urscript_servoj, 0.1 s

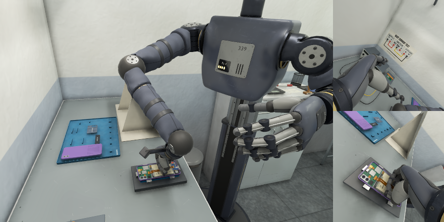R joints 75 5 -116 84 -90 96 19, 393 -67 27, 0 0 -100, -44 -90 0, 0, tips 17 40 106, 19 52 107, 6 43 74, -10 40 67, -21 39 60. L joints 3 44 13 139 58 -57 83, 470 202 385, 35 -88 -32, -93 -37 -1, 96, tips 15 12 123, 21 -106 124, 4 -106 125, -13 -107 122, -28 -104 102. Torso joints 813. Base. Camera 805 311 555, -67 -60 -45, -69 73 5
servoj([1.3173, 0.0900, -2.0298, 1.4692, -1.5703, 1.6831, 0.3368]) # right
rq_move(255) # right
set_thumb([0.017, 0.040, 0.106]) # right
set_index([0.019, 0.052, 0.107]) # right
set_middle([0.006, 0.043, 0.074]) # right
set_ring([-0.010, 0.040, 0.067]) # right
set_little([-0.021, 0.039, 0.060]) # right
servoj([0.0456, 0.7711, 0.2221, 2.4304, 1.0187, -0.9954, 1.4422]) # left
rq_move(0) # left
set_thumb([0.015, 0.012, 0.123]) # left
set_index([0.021, -0.106, 0.124]) # left
set_middle([0.004, -0.106, 0.125]) # left
set_ring([-0.013, -0.107, 0.122]) # left
set_little([-0.028, -0.104, 0.102]) # left
set_torso([0.813])
set_base([0.000, 0.000, 0.0000])

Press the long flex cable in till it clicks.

servoj([1.3080, 0.0877, -2.0361, 1.4588, -1.5762, 1.6749, 0.3318]) # right
set_thumb([0.018, 0.043, 0.104]) # right
set_index([0.020, 0.048, 0.106]) # right
set_middle([0.006, 0.043, 0.071]) # right
set_ring([-0.010, 0.040, 0.063]) # right
set_little([-0.021, 0.039, 0.057]) # right
servoj([0.0521, 0.7718, 0.2168, 2.4271, 1.0173, -0.9970, 1.4442]) # left
set_base([0.000, 0.000, -0.0001])
